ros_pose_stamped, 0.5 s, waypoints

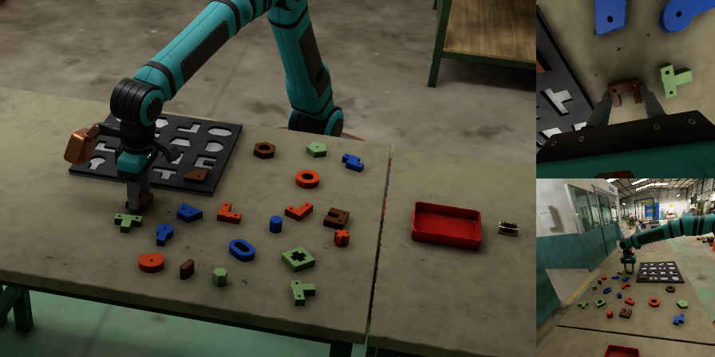R 799 -379 22, 0 0 -100, 98 -19 0, 49. Camera 2238 -70 1040, -84 -2 -55, -7 100 6
pose: {position: {x: 0.7993, y: -0.3786, z: 0.0222}, orientation: {x: 0.771, y: 0.637, z: -0.001, w: 0.001}}
gripper: {position: 0.0488}

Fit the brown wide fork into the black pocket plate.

pose: {position: {x: 0.7358, y: -0.3856, z: 0.0702}, orientation: {x: 0.765, y: 0.644, z: -0.001, w: -0.001}}
gripper: {position: 0.0389}
